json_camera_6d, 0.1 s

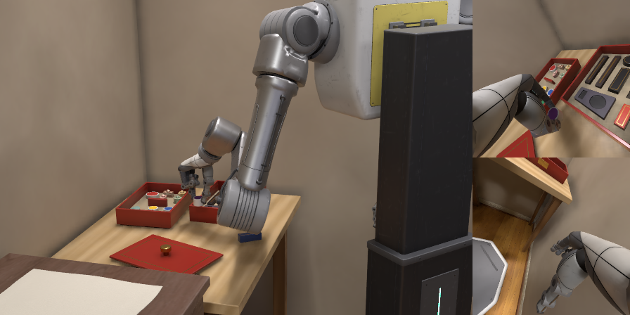R 471 199 1931, 13 97 21, -76 -4 65, 104, tips 9 -10 133, 25 112 135, 7 113 135, -11 113 131. L -107 109 1829, 0 95 31, 76 20 -62, 15, tips 15 -27 134, 17 -67 136, 7 -49 68, -11 -46 60. Base. Camera 1519, -2 -96 -29
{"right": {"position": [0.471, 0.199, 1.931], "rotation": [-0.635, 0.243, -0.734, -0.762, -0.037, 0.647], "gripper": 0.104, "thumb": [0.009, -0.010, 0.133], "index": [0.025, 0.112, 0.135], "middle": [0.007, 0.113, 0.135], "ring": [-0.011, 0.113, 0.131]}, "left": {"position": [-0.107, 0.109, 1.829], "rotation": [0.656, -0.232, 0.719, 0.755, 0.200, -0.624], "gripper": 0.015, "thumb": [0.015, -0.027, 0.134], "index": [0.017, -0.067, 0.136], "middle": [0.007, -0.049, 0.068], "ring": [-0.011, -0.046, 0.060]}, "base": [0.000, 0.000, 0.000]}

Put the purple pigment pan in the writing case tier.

{"right": {"position": [0.471, 0.199, 1.931], "rotation": [-0.635, 0.243, -0.733, -0.762, -0.037, 0.647], "gripper": 0.104, "thumb": [0.009, -0.010, 0.133], "index": [0.025, 0.112, 0.135], "middle": [0.007, 0.113, 0.135], "ring": [-0.011, 0.113, 0.131]}, "left": {"position": [-0.170, 0.106, 1.844], "rotation": [0.662, -0.230, 0.713, 0.750, 0.202, -0.630], "gripper": 0.000, "thumb": [0.016, -0.040, 0.131], "index": [0.019, -0.055, 0.132], "middle": [0.007, -0.049, 0.067], "ring": [-0.011, -0.045, 0.061]}, "base": [0.000, 0.000, 0.000]}
